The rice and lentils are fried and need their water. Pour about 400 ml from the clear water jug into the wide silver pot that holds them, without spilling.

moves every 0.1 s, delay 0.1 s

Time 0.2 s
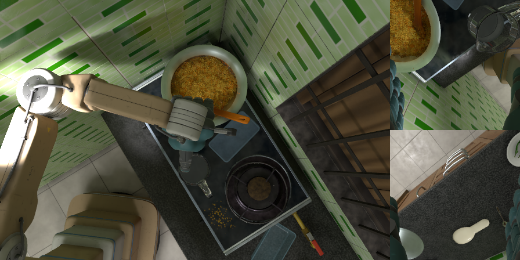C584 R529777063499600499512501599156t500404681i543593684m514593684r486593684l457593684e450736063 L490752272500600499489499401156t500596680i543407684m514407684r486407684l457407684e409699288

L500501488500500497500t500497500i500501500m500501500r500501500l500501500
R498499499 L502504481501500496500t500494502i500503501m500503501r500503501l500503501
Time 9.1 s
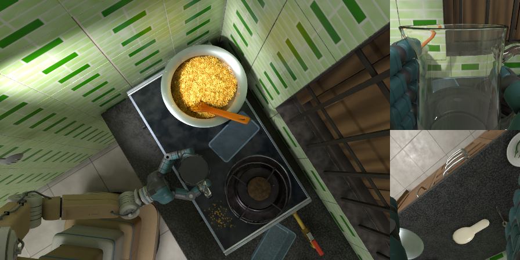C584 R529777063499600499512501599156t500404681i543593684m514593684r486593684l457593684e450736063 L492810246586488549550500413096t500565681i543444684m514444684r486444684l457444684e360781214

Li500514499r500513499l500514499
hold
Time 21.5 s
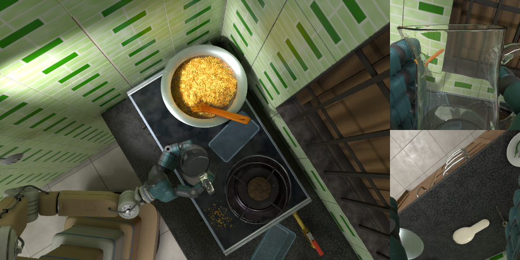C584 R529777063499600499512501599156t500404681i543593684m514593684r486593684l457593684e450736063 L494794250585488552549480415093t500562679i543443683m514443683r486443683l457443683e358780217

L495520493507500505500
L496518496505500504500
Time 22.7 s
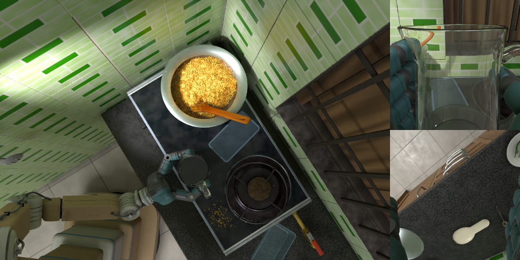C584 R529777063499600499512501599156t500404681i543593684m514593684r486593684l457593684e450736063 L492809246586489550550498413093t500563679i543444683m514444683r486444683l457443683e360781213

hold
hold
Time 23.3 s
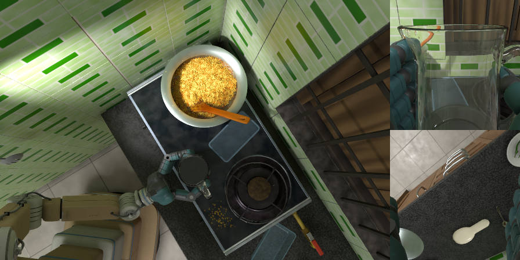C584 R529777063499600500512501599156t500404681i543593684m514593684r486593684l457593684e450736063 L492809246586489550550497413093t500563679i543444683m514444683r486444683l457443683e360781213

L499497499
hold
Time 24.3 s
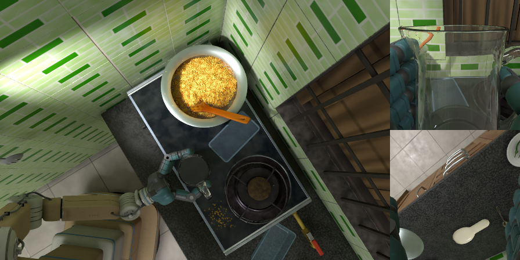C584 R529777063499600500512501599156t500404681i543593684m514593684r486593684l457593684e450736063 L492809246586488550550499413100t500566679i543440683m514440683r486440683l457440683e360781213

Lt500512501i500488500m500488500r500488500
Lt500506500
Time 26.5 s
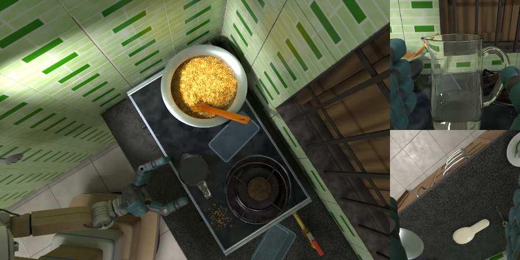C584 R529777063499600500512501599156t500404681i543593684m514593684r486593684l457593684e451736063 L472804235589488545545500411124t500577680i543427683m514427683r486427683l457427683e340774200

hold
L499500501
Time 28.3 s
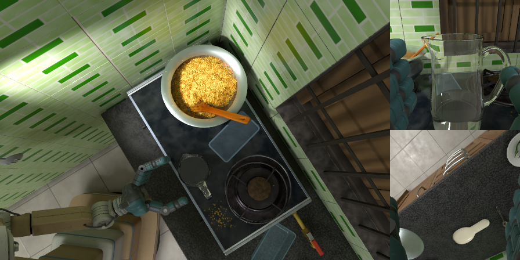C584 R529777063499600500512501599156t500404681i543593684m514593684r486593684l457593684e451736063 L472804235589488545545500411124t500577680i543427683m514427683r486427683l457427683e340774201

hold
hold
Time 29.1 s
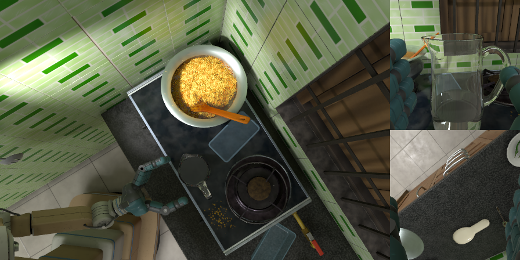C584 R529777063499600500512501599156t500404681i543593684m514593684r486593684l457593684e451736063 L472804235589488545545500411124t500577680i543427683m514427683r486427683l457427683e340774201

hold
hold
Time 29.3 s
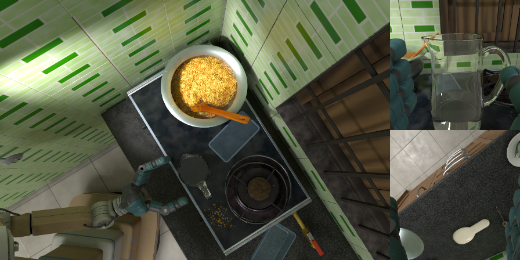C584 R529777063499600500512501599156t500404681i543593684m514593684r486593684l457593684e451736063 L472804235589488545545500411124t500577680i543427683m514427683r486427683l457427683e340774201

hold
hold
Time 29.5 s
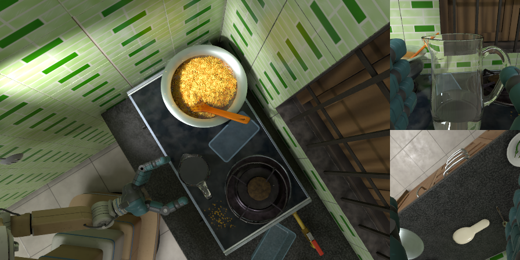C584 R529777063499600500512501599156t500404681i543593684m514593684r486593684l457593684e451736063 L472804235589488545545500411124t500577680i543427683m514427683r486427683l457427683e340774201

hold
hold
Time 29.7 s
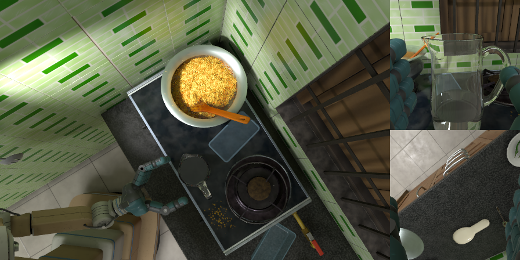C584 R529777063499600500512501599156t500404681i543593684m514593684r486593684l457593684e451736063 L472804235589488545545500411124t500577680i543427683m514427683r486427683l457427683e340774201

hold
hold
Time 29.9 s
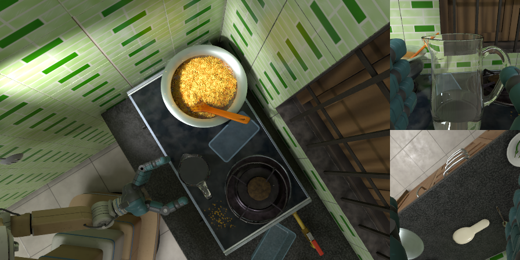C584 R529777063499600500512501599156t500404681i543593684m514593684r486593684l457593684e451736063 L472804235589488545545500411124t500577680i543427683m514427683r486427683l457427683e340774201

hold
hold
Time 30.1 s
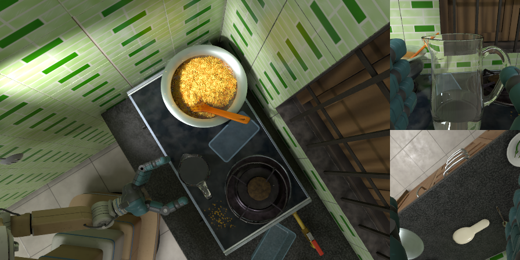C584 R529777063499600500512501599156t500404681i543593684m514593684r486593684l457593684e451736063 L472804235589488545545500411124t500577680i543427683m514427683r486427683l457427683e340774201

hold
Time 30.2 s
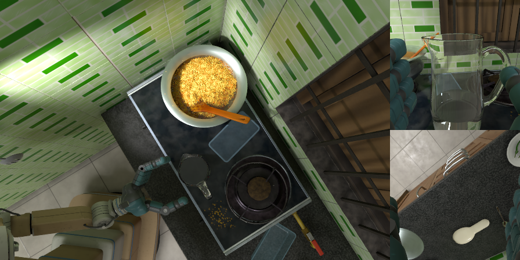C584 R529777063499600500512501599156t500404681i543593684m514593684r486593684l457593684e451736063 L472804235589488545545500411124t500577680i543427683m514427683r486427683l457427683e340774201

hold
hold
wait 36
done
